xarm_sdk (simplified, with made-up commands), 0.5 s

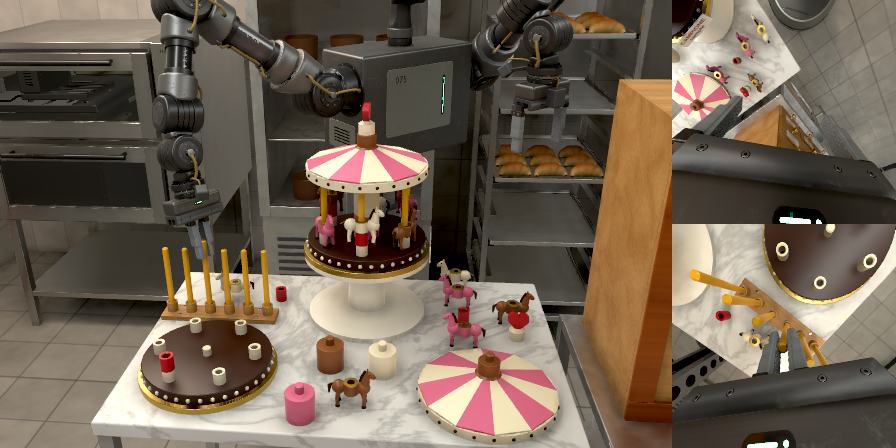R 199 -635 157, 25 4 -97, 18 -98 0, 11. L 527 -27 362, 0 0 -100, 0 100 0, 110. Base. Camera 1377 -1088 755, -76 51 -40, 56 83 -2
right.set_servo_cartesian([198.9, -634.7, 156.5, 179.9, -14.7, 10.3])
right.set_gripper_position(85)
left.set_servo_cartesian([526.8, -26.5, 362.3, 179.9, 0.0, 180.0])
left.set_gripper_position(850)
base.move(0.0, 0.0, 0.0)

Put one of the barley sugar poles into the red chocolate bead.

right.set_servo_cartesian([250.9, -679.1, 238.0, 179.9, -14.7, 10.4])
right.set_gripper_position(65)
left.set_servo_cartesian([526.7, -25.4, 362.4, 180.0, 0.0, 180.0])
base.move(-0.2, 0.0, 0.0)
